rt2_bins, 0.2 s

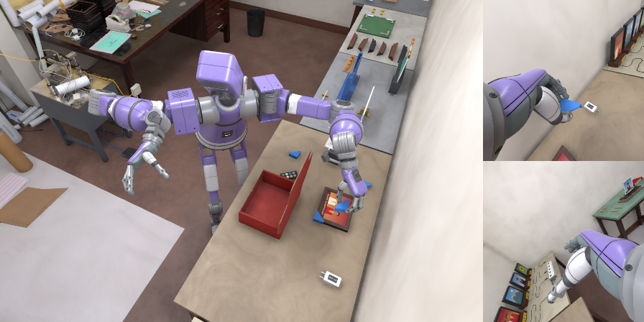R 464 -345 454, 91 21 -35, 20 -98 -6, 96, tips 15 -12 123, 21 106 124, 4 106 125, -13 107 122. L 623 289 313, 16 -19 -97, -94 -33 -9, 28, tips 15 -25 124, 24 -67 125, 6 -68 125, -10 -43 56. Base. Camera 1100 -219 1269, -61 17 -77, 26 97 1

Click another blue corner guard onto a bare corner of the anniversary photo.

0 128 128 128 128 128 128 0 128 128 128 128 128 128 128 128 128 128 128 128 123 154 101 130 122 112 220 128 128 128 128 128 128 128 128 128 128 128 128 128 128 128
